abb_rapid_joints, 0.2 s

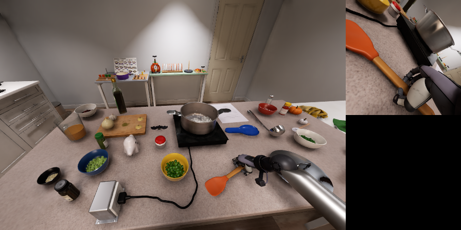R joints 126 107 52 114 -93 -54 -13, 410 -365 918, 0 0 -100, 94 35 0, 7, tips 14 25 90, 15 52 91, 5 37 53, -8 35 48. Torso joints 775. Base. Head -6 35. Camera 138 -12 1465, 81 -8 -58, -10 -99 0
MoveAbsJ [125.6,107.0,51.7,114.0,-93.3,-54.1,-12.5], vmax, fine, tool0;
g_MoveTo 6.7;
Set_thumb [14.4,25.2,90.1];
Set_index [15.2,52.1,91.4];
Set_middle [5.1,36.9,53.5];
Set_ring [-8.3,34.9,47.7];
Set_torso [775.3];
Set_base [0.0,0.0,0.0];
Set_head [-5.7,35.4];

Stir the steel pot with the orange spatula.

MoveAbsJ [127.9,104.5,56.5,115.9,-93.9,-57.7,-11.4], vmax, fine, tool0;
g_MoveTo 0.0;
Set_thumb [17.4,48.2,76.6];
Set_index [20.0,29.6,74.7];
Set_middle [5.1,37.9,52.8];
Set_ring [-8.3,35.0,47.6];
Set_base [-0.2,-0.1,0.0];
